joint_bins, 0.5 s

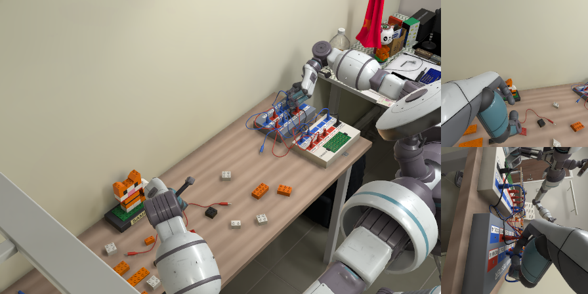R joints 82 50 -45 56 128 -93 -151, 816 -401 74, 51 61 -61, -70 70 12, 0, tips 24 44 134, 27 68 136, 9 56 79. L joints 38 71 10 115 92 -68 35, 637 401 277, 1 -58 -82, -100 0 -1, 6, tips 24 -39 133, 26 -77 135, 9 -54 93. Torso joints 422. Camera -244 1157 1560, 50 -54 -68, -74 -67 -1

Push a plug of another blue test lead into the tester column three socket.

127 126 130 122 129 126 122 1 128 128 128 128 128 128 128 128 128 128 128 128 128 128 128 128 13 128 128 128 128 128 128 128 128 128 128
